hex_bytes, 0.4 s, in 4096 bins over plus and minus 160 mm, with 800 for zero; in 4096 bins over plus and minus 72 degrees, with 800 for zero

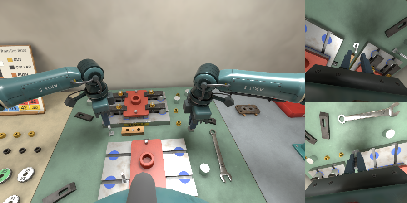R 147 442 344, 0 100 1, 4 1 -100, 9. L -177 442 370, 0 100 0, -34 0 94, 28. Base. Camera 1406, 0 69 72, 100 0 0

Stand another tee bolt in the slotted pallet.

7B7AE0988801801813FF0800800800800800800BF0800800800
